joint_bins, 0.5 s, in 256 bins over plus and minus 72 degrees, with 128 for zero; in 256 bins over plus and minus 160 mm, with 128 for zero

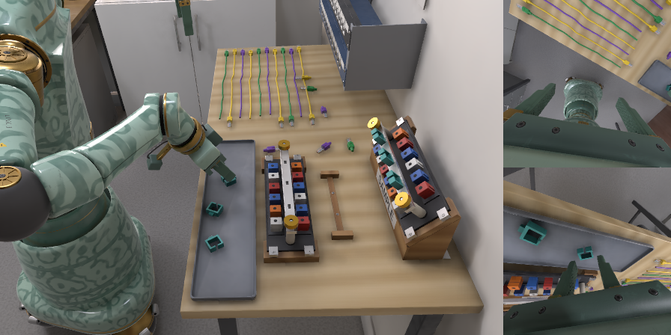R joints 87 87 -85 137 80 -68 59, 455 -322 44, 47 14 -87, -29 96 0, 37. L joints 136 21 -99 101 -94 106 -136, 457 48 228, 0 0 -100, 0 -100 0, 110. Torso joints 205. Camera 360 -968 625, 18 72 -67, 96 -27 -4

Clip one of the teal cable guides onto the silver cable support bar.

123 126 125 126 119 133 130 86 128 128 128 128 128 128 128 255 128
